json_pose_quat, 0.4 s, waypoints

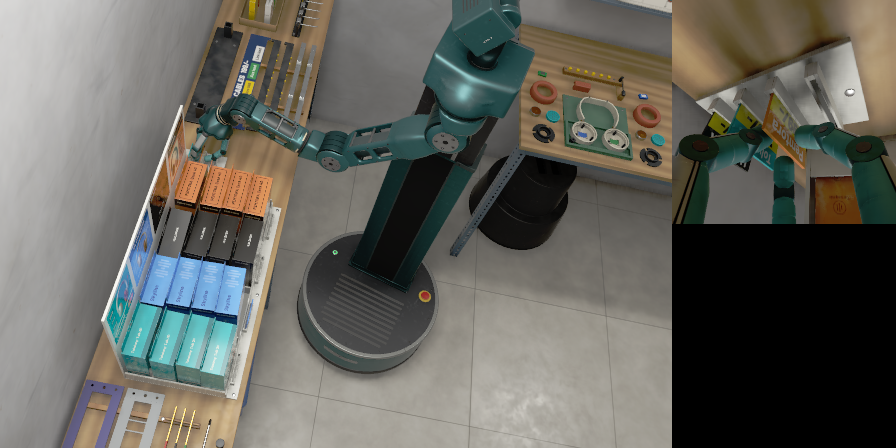R 196 -607 50, 42 -21 -88, 62 78 11, 22, tips 0 -19 152, 17 10 152, -17 10 152. Base. Camera 1152 6 1594, -52 -10 -85, -42 90 15
{"arm": {"position": [0.196, -0.607, 0.050], "rotation": [0.242, 0.333, 0.911, -0.028], "gripper": 0.022, "thumb": [0.000, -0.019, 0.152], "index": [0.017, 0.010, 0.152], "middle": [-0.017, 0.010, 0.152]}, "base": [0.000, 0.000, 0.000]}

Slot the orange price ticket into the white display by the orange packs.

{"arm": {"position": [0.195, -0.608, 0.046], "rotation": [0.242, 0.333, 0.911, -0.029], "gripper": 0.014, "thumb": [0.000, -0.014, 0.152], "index": [0.013, 0.008, 0.152], "middle": [-0.013, 0.008, 0.152]}}
